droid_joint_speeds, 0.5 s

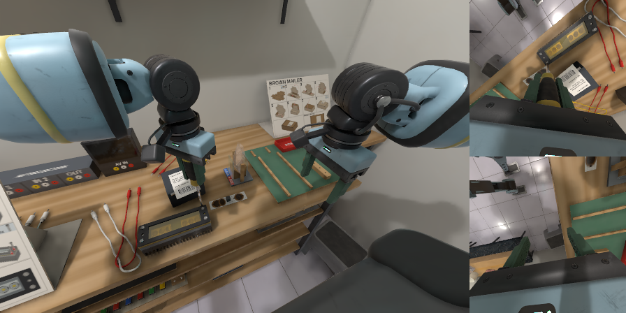R joints 134 71 -85 133 -71 101 -26, 350 -300 191, -1 0 -100, 100 0 -1, 75. L joints 140 7 -98 86 113 -86 29, 470 -34 201, 0 -1 -100, 74 67 0, 29. Torso joints 406. Base. Head -21 39. Camera 193 -31 472, 72 -28 -63, -36 -93 0

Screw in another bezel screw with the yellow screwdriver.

[0.00, 0.00, 0.00, 0.00, 0.00, 0.00, 0.00, 0.32, 0.22, -0.07, -0.28, -0.01, 0.26, 0.21, 2.12, 1.00, 0.000, 0.000, 0.000, 0.000, 0.00, 0.00]
